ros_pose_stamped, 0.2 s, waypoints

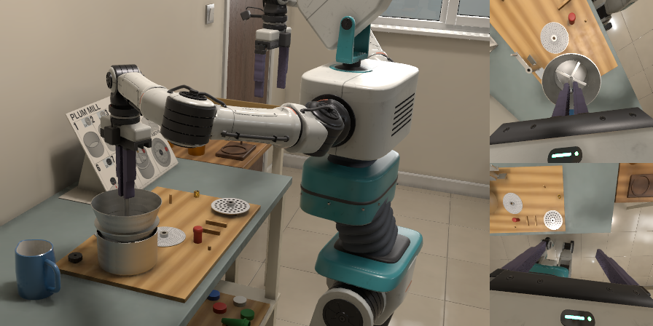R 345 -140 356, 0 0 -100, 0 -100 0, 128. L 443 372 194, 0 1 -100, -96 26 0, 9. Base. Camera -384 1357 738, 44 -83 -34, -87 -49 5
right_pose: {position: {x: 0.3453, y: -0.1401, z: 0.3558}, orientation: {x: -1.000, y: 0.000, z: 0.001, w: 0.001}}
right_gripper: {position: 0.1280}
left_pose: {position: {x: 0.4425, y: 0.3720, z: 0.1943}, orientation: {x: -0.607, y: 0.795, z: 0.002, w: 0.003}}
left_gripper: {position: 0.0093}
base: {forward: 0.0000, left: 0.0000, turn_left: 0.000}

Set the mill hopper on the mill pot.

right_pose: {position: {x: 0.3453, y: -0.1403, z: 0.3558}, orientation: {x: -1.000, y: 0.000, z: 0.001, w: 0.000}}
left_pose: {position: {x: 0.4413, y: 0.3727, z: 0.1783}, orientation: {x: -0.607, y: 0.794, z: 0.002, w: 0.003}}
left_gripper: {position: 0.0000}
base: {forward: -0.0001, left: 0.0000, turn_left: 0.000}
